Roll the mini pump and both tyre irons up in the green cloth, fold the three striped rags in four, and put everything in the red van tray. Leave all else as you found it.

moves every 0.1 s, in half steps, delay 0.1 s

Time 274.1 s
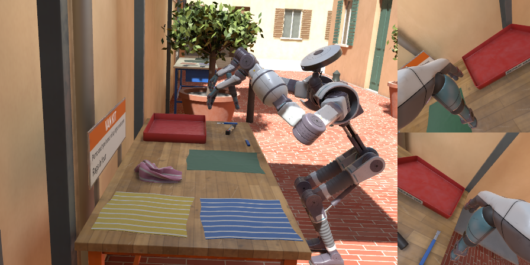C515 R539600894500600500400500500119t521486652i530630654m506630655e612593989 L536602761500600501600500500119t522514652i530370654m506370654e631612696

hold
R501504498500504500500t500502501i500499501m500499500 L503502502t500498500i500501500m500501500
R504508498500510500500t500506502i500496501m500498500 L508508503t500494501i500504501m500502500
R505514497500518500500t500503501i500497501m500497500 L513514506t500498501i500502501m500503500
R507520495500524500500t500506501i500499500m500499500 L521520506t500498501i500502501m500501500
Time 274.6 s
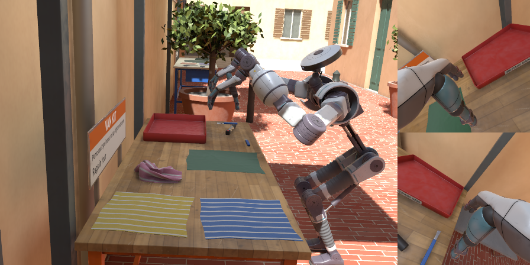C515 R540602894500600499400500507115t521490653i530624655m506628654e612593988 L537603762500600501600500500117t522510653i530373654m506372654e632613695

R508524493500528500500t500511503i500497501m500497501 L522522507t500498500i500504500m500503500
R509524492500530500500t500501500i500501499m500497500e489488489 L524522509t500497501i500501500m500501500
R509524495503528500500t500500499i500502499m500496500e490474487 L524522509t500491502i500503501m500503501
R509522495503528500500i500502498m500496499e491468488 L524524509t500498500i500501500m500502500
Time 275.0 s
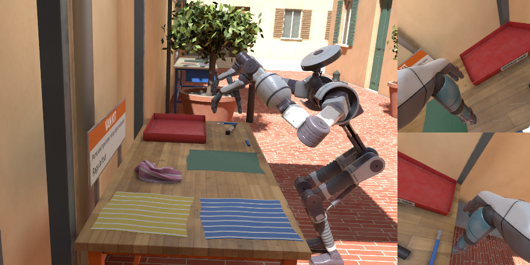C515 R542608892500600500404500529106t521496654i530620656m506625655e609591986 L542609764500600501600500500111t522506654i530375655m506374655e636615692

R511522493500530500500t500502499i500500498m500495500e493466489 L524522509t500498499i500504500m500505500
R509522495500530500500t500503500i500499498m500495500e493462487 L522524507t499500499
R508524493500528500500t500504500i500496498m500495500e491462483 L523524510t499498499i500503499m500505500
R508524493501528498500t500504500i500500499m500495500e489462481 L523522510t500496500i500504500m500505500
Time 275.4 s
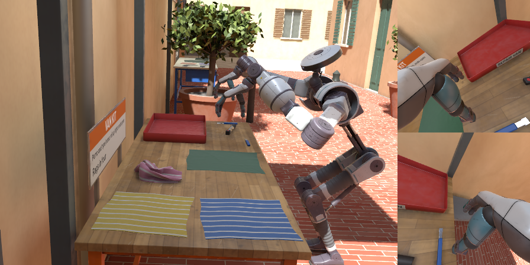C515 R544613891499600499413500549099t522499653i530617655m506619654e608583983 L547614765500600501600500500103t521503653i530380655m506379655e641616690

R509524495501528498500t500504500i500498500m500495500e487468477 L524522509500500500500t500496500i500504500m500505500
R509522495502530501500t500502500i500499500m500499500e487468477 L522522507t500495500i500505500m500505500
R509522495500530500500t500507500i500494500m500498500e489464476 L524524509t500495500m500505500
R508524493501528498500t500501500i500499500m500498500e489464476 L524524509t500496500i500504500m500505500
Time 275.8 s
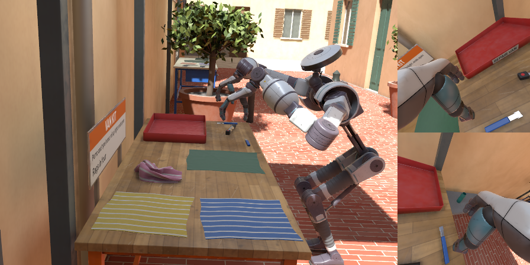C515 R546618890499600499426500568090t522504653i530614655m506615654e605576978 L553619767500600500600500500090t521497653i530386655m506386655e645616688

R508524493501528498500t500503500i500497500m500495500e487466472 L523522510t500496500i500505500m500505500
R508522493500528500500t500504500i500496500m500495500e490464474 L523522510t500496500m500505500
R508522493500528500500t500504500i500492500m500495500e491460473 L524522509t500496500i500504500m500505500
R509524495500530500500t500504500i500496500m500495500e489466471 L524524509t500496500i500505500m500505500
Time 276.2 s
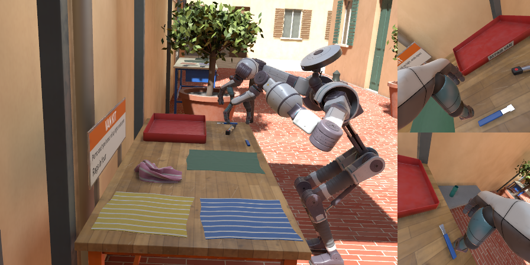C515 R548623888500600500443500582080t522508653i529608655m506609654e603568973 L558624769500600500600500500080t521492653i530391655m506392655e650617686

R508522493502530501500t500503500i500496500m500495500e488468467 L524524509t500496500m500505500
R508524493501528498500t500504500i500496500m500495500e489468469 L522524507t500496500i500505500m500505500
R511524493501528498500i500496500m500495500e490466467 L522522507t500496500i500505500m500505500
R509522495500530500500t500504500i500495500m500495500e492466468 L523522510t500496500i500505500m500505500
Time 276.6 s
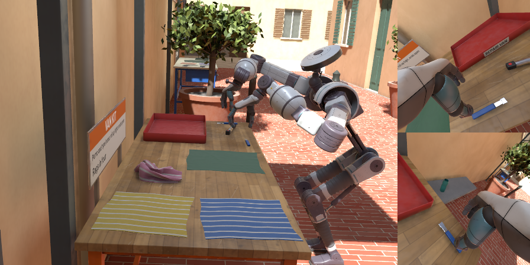C515 R550629887500600500463500593070t522512653i529603655m506603654e601561966 L563629771500600500600500500069t521488653i529398655m506399655e654617685

R508522493500530500500t500506500i500495500m500495500e492466465 L524522511t500496500i500505500m500505500
R508522493501528498500t500504500i500495500m500495500e491466463 L524522509t500496500i500505500m500505500
R509524495501528498500t500505500i500495500m500495500e489482469 L524524509t500493500i500505500m500505500
R509522495500528500500i500495500m500495500e487498477 L524524509500500500500t500496500i500505500m500505500
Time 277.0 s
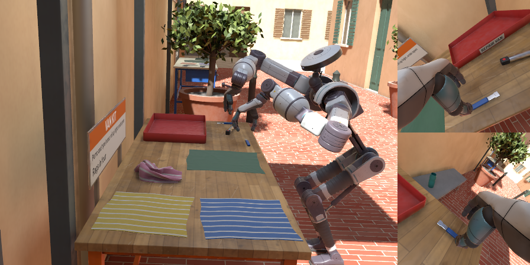C515 R552634885500600500485500599059t522517653i529597655m506596654e599555959 L568634773500600500600500501057t521482653i529404655m506405655e658616683

R507520495500524500500t500504500i500495500m500495500e488502480 L519520508t500496500i500505500m500504500
R505516497500518500500t500504500i500495500e492494481 L513514506t500496500
R504510498500512500500t500504500e497492488 L509508505t500496500
Rt500501500 Lt500499500i500502500m500501500
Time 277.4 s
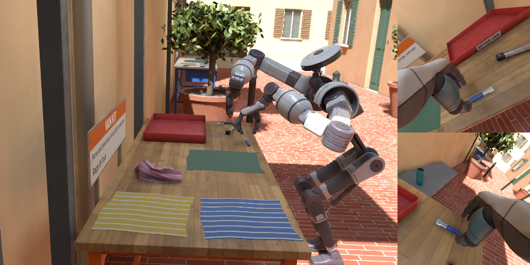C515 R553637885499600500499500600048t522522653i529591655m506591654e597554956 L571637775500600500600500501048t521477653i529409655m506409655e660616682

Rt500506499i500496499m500497499 Lt500494499i500505499m500503499
Rt500502500i501500500m500499500 Lt500499500i500501500m499500500
Ri501502500m500501500 Lt500499500i501498500
R500504500i500502500m500501500 L500506500
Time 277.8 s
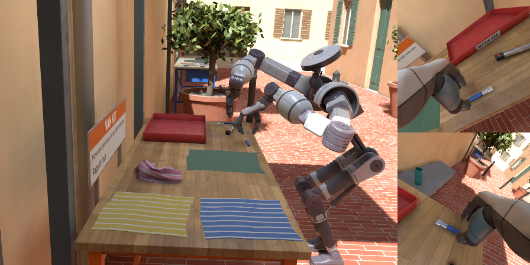C515 R553637885500600500500500600045t522525653i530590655m506590654e597554955 L572637775500600500600500500044t521475653i530411654m506410654e660616682

R500510500 L500512500
R500520500 L498520499
R498528499 L498528499
R500532497 L498532499
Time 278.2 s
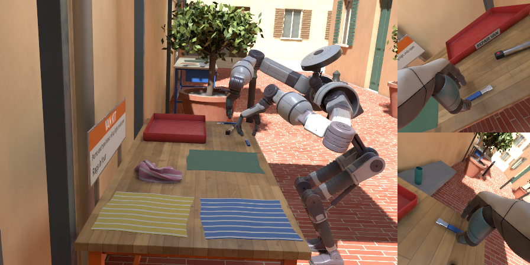C515 R553641885500600500500500600045t522525653i530590654m506591654e596557955 L571642775500600500600500500045t521475653i530409654m505409655e662617682

R500532497 L498532499
R500532500 L498532499
R500532500 L497532500
R500528500e494510495 L500528500
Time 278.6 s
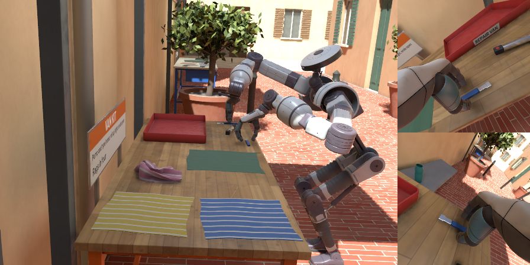C515 R553649884500600500500500600045t522525653i530590654m506591654e594560955 L571649775500600500600500500045t521475653i530409654m505409655e663618682

R500522500e497502495 L500520500
R501512498e498502499 L500514500
hold
Rt499500500
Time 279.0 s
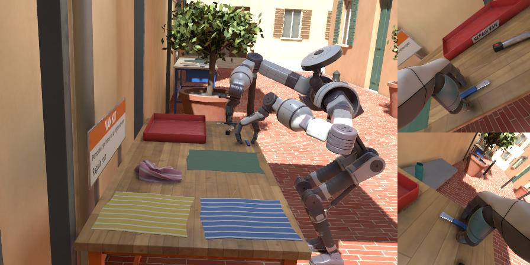C515 R553651884499600499500501600044t523526653i530590654m506591654e594561954 L571651775500600501600500501044t521474653i530409654m505409655e664619682

Li499501500
Rt498500500i500501500 Li499500500m500501500
Rt499504500i500497500m500497500 Lt500497500i500503500m500504500
Ri500496500m500496500 Lt500496500i500504500m500505500
Rt499505500m500496500 Lm500505500
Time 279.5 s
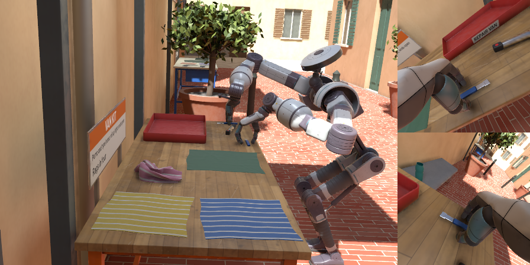C515 R553651884499600499500501600041t522527653i529588654m506588654e594561954 L571651775500600501600500500042t521474653i530411654m505413655e664619682

Rt499505500i500496501m500496501 Lt500495500i500504500m500505500
Rt499505500i500496501m500496501 Li500504500m500505500
Rt499506500i500495500m500495500 Lt500495500i500504500m500505500
Rt500506500i500493500m500494500 Lt500494500i500505500m500505500
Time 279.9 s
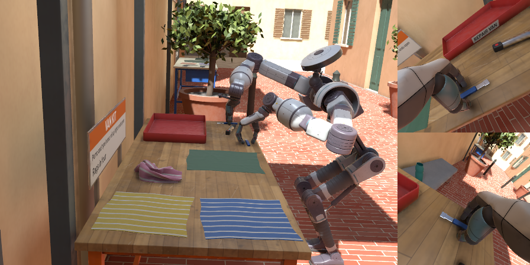C515 R553650884499600500500500600033t522530654i530584655m506583655e594561954 L571651775500600501600500500035t521473653i530415654m505419655e664619682

Rt500506500i500493500m500494500 Li500505500m500505500
Rt500507500i500494500m500495500 L497508500499500502500t500493500i500505500m500505500
Rt499508499i500493499m500494499 Lt500492500i500505500m500505500
Rt499509499i500493500m500494500 Lt500491499i500505500m500505500
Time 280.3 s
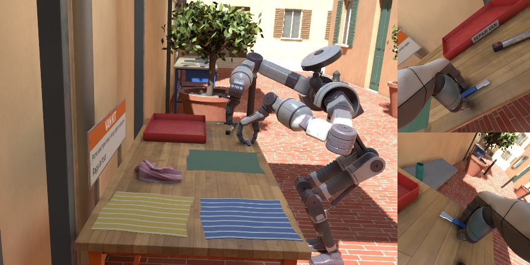C515 R553650884499600499499501600022t522533654i529576655m506576654e594561954 L572651775500600500600500500027t521471654i530422655m505426655e664619682

Rt499509499i500494500m500495500 L496510499t500490499i500505500m500506500
Rt500508499i500494500m500495500 Lt500490499i500505500m500506500
Rt500504499i500493499m500495500 Li500505500m500506500
Rt500508498i500496498m500499499 Lt500491499i500505500m500505500
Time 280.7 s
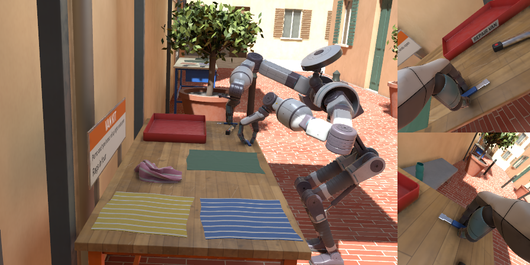C515 R553650884499600499499501600014t521535654i530570655m506570655e594561954 L572651775500600500600500500016t521466654i530428655m505432655e664619682

Rt501515496i500493497m500498498 Lt500496499i500505500m501501499
Rt502522494i500490496m500497498 Lt501495499i500502500m501502499
R498510503t502522494i500489496m500495498 Lt501488497i500504498m501504498
Lt502481495i500508496m500507497
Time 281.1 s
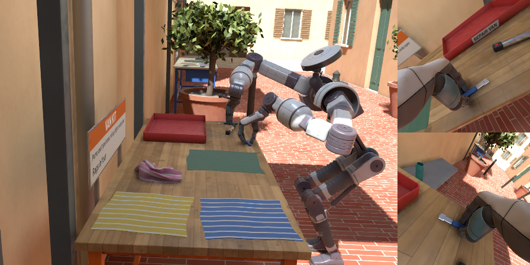C515 R553650884499600499499501600012t521537654i530569655m506570654e594561954 L571651775500600500600500500013t521466654i530431655m506433655e664619682

Lt502476494i500511496m500508497
Lt502478494
Li499510496
hold
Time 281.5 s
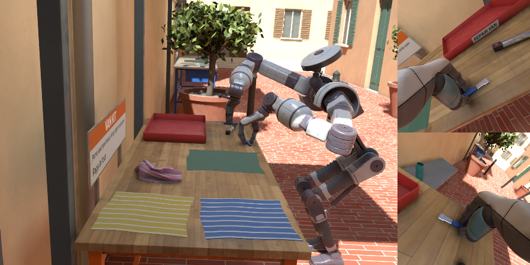C515 R553650884499600499499501600012t521537654i530569655m506570654e594561954 L571651775500600500600500500011t521464654i530431654m505434655e664619682

hold
R498504503 L497506500
R498498503 L496502499
R499486502 L497496500
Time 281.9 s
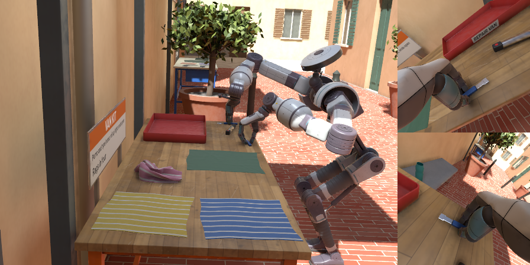C515 R553650884500600500499500600012t521538654i530569655m506570654e594561954 L571651775500600500600500500011t521464654i529431654m505434655e664619682

R500476500 L500490500
R500472500 L501486498
R499472502 L500484500
R497474500501490498500 L499486502
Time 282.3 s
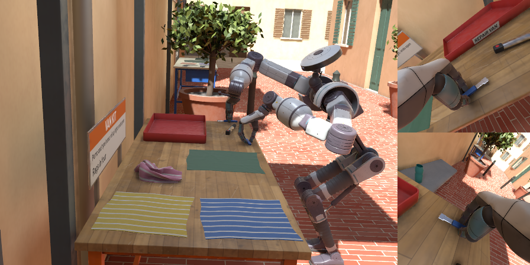C515 R553645884500600500500500600012t521538654i530569655m506571654e595558955 L571648775500600500600500500011t521464654i529431654m505434655e663618682

R494474501501480498500 L500486500
R494474501501474498500 L500486500
R492472501500472500500e516480512 L500486500
R489476501500470500500e516482515 L500488500
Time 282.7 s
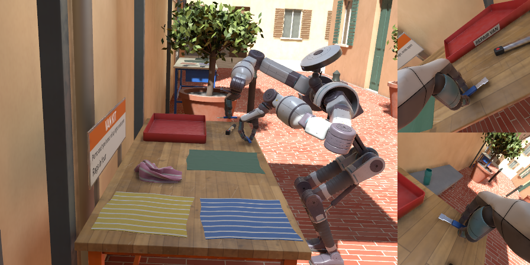C515 R551639884500600501481499598012t521538654i530569655m506571654e598555957 L571645775500600500600500500011t521464654i529431654m505434655e662618682

R489482501500468500500e516488518 L500488500
R490488503500468500500 L499488502
R490490503500470500500 L496488505500502500500e490496503
R490494503498470499500 L492488507
